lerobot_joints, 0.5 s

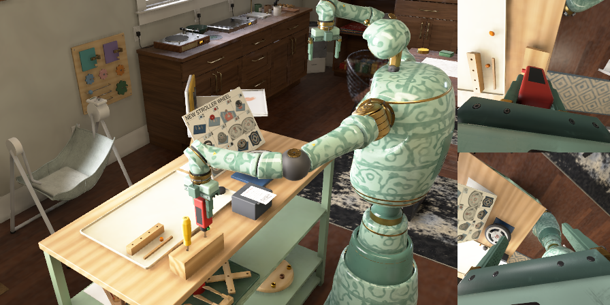R joints 141 54 -108 100 -110 133 -135, 408 -299 449, 0 0 -100, -74 -67 0, 110. L joints 71 68 -61 61 116 -112 -72, 462 597 172, -1 -1 -100, -99 15 1, 42. Torso joints 387. Base. Camera -261 1604 1050, 46 -75 -47, -86 -51 -3
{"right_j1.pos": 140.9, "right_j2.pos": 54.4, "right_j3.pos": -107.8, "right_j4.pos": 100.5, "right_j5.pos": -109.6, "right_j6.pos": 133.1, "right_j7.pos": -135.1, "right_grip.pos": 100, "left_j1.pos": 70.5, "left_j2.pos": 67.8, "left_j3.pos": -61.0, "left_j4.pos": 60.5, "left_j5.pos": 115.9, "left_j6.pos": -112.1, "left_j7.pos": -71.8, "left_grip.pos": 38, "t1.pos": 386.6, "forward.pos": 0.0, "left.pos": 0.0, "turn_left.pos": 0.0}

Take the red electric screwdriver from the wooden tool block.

{"right_j1.pos": 140.9, "right_j2.pos": 54.5, "right_j3.pos": -107.8, "right_j4.pos": 100.5, "right_j5.pos": -109.6, "right_j6.pos": 133.1, "right_j7.pos": -135.2, "right_grip.pos": 100, "left_j1.pos": 81.3, "left_j2.pos": 67.8, "left_j3.pos": -60.4, "left_j4.pos": 60.5, "left_j5.pos": 123.5, "left_j6.pos": -129.0, "left_j7.pos": -62.4, "left_grip.pos": 29, "t1.pos": 386.8, "forward.pos": 0.0, "left.pos": -0.2, "turn_left.pos": 0.0}
